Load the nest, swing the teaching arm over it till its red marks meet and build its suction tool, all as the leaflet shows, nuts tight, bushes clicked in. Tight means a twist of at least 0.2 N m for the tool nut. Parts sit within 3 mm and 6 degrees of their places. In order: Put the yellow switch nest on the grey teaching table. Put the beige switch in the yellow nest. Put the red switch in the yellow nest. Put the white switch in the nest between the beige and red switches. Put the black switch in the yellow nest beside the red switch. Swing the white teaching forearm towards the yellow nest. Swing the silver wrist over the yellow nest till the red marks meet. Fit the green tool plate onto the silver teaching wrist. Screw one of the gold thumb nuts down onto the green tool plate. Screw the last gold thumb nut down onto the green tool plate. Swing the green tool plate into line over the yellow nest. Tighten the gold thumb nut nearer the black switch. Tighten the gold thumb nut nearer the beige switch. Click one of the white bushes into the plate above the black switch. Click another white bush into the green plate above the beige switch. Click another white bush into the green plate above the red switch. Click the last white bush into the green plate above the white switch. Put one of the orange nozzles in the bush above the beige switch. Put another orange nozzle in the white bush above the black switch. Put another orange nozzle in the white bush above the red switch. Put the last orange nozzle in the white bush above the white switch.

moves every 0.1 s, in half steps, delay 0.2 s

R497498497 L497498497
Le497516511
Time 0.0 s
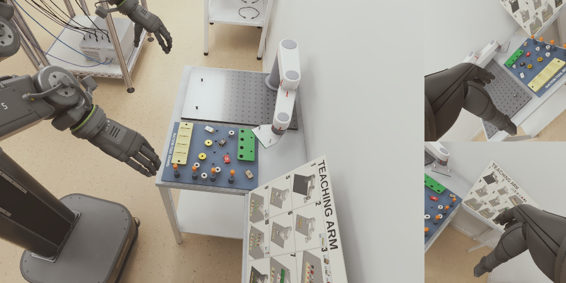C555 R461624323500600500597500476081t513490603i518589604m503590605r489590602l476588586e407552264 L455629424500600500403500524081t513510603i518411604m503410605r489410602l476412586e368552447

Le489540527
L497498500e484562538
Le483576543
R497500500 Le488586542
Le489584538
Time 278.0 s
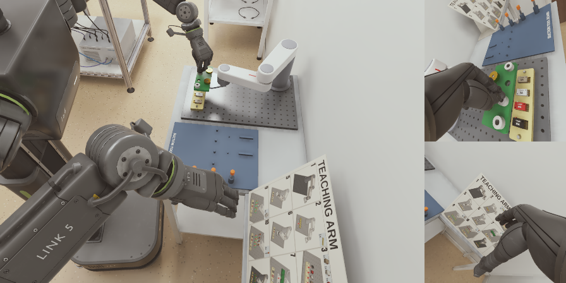C555 R497616297500600500600500505081t513490603i518589604m503590605r489590602l476588586e423585241 L491673452500600500443500583000t513460602i520461604m505461604r492466551l482466546e415599494

L497496500r500499499l500499500
Lr500499501
Ll500500502
Lr500500502
L499494499
R496500498 L500490497500498500500
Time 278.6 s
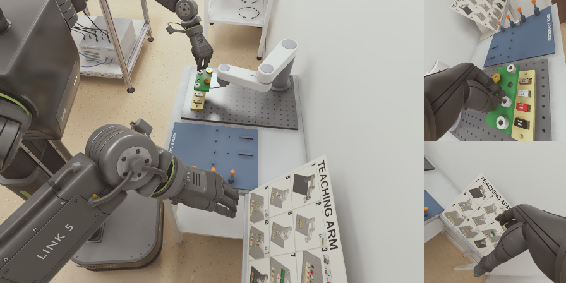C555 R497615297500600500600500506081t513490603i518589604m503590605r489590602l476588586e423585241 L491670452500600500443500582000t513463602i521459605m504460605r492465550l482466545e414599494

L503484492500488500500
L509480486500476500500t499502500l500501501
L515476478500460500500t499507501i500495501m500493501r500500502l500500501
L524476464500446500500t499515502i501487502m499485502r500500503l500500502
L535486444500432500500t499518502i500483501m500482502l500500503
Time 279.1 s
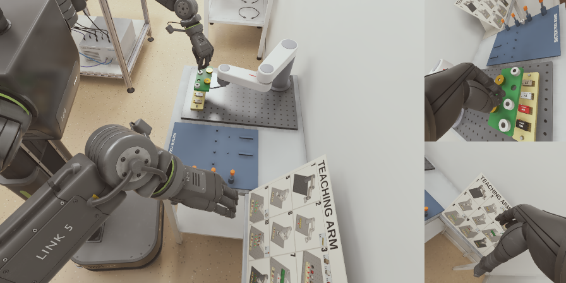C555 R497616297500600500600500505081t513490603i518589604m503590605r489590602l476588586e422585241 L491668451500600500439500579000t513463602i521459605m504460605r492465551l482466546e414598494

L548498426500424500500i501484500m500486500l500500501
L560508409499418499500t500507500i500489499m501493499r500500502l500500501e600494468
L569514398499414496500t500502500i499496499l500500501
L578520390499412493500t501500500i499499499m501500500
L583522382499412493500r500501501l501501502
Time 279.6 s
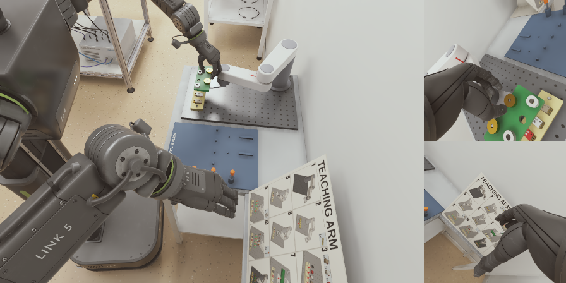C555 R497616297500600500600500505081t513490603i518589604m503590605r489590602l476588586e422585241 L499667440498600501411497545028t512481604i521441606m504440606r492466554l482466548e422597492

L586526376499414493500t501499501m501501500e656538379
R497498500 L587526371500418494500e649542358
L581530365502424496500e635538341
L564532361500430497500e622518323
L530534358500438497500e601500319
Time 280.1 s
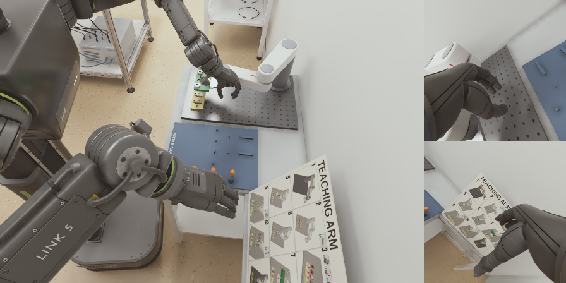C555 R497616297500600500600500505081t513490603i518589604m503590605r489590602l476588586e422585241 L516672418499600500401499487028t512481605i520440605m505441606r492466556l482467550e451602474

L494534357500444497500e578484321
L457534362501452499500e558474323
L431534367501460499500e540464327
L418534374501466499500e522466332
L414534378501472499500e508494349
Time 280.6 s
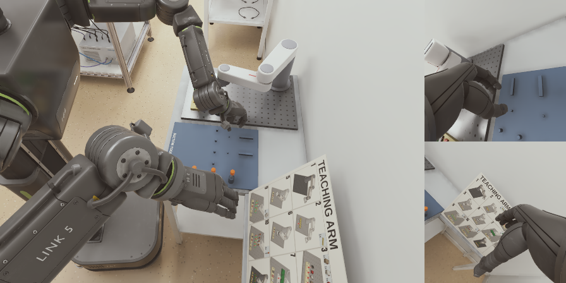C555 R497616297500600500600500505081t513490603i518589604m503590605r489590602l476588586e422585241 L520680386500600499417499445027t513481605i520440605m506441606r492467556l482467550e471602439

L414534381501478499500e495508358
L418534388500486500500e486516372
L429536402500492500500e481524388
L441536421500494500500e478524410
L457532444
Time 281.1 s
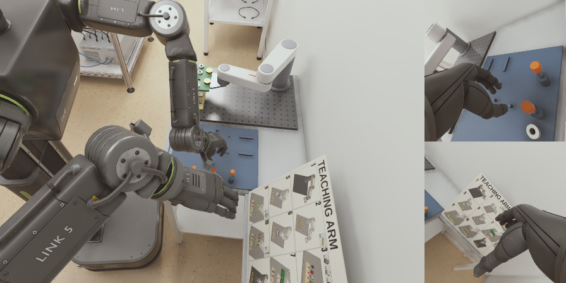C555 R497616297500600500600500505081t513490603i518589604m503590605r489590602l476588586e422585241 L505686364501600500427500432027t513481605i520440605m506441606r492467556l482467550e473600409

L471522464
L482514481
hold
hold
hold
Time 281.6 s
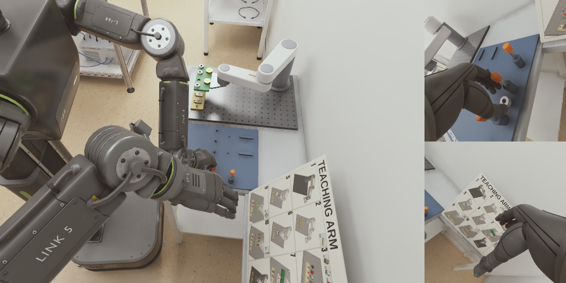C555 R497616297500600500600500505081t513490603i518589604m503590605r489590602l476588586e423585241 L497692352500600500429501430027t513481605i520440605m506441606r492467556l482467550e470604396

hold
hold
R497498503
L498498504
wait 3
R497498503 L499510501500502500500
L497520503500504500500
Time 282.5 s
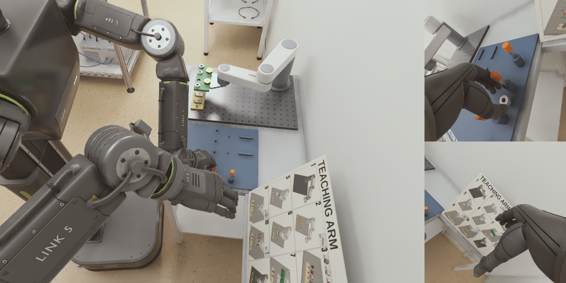C555 R497616297500600500600500506081t513490603i518589604m503590605r489590602l476588586e423585241 L497693352500600500428500430027t513481605i520440605m506441606r492467556l482467550e470605396

L497528503e497530503
L497526503t500496500i499503500m500503500
L497518503t500494500i499509500m500506500
L499510501500498500500t500494500i500507500
R497498503 Lt500495500i500506500m500506500
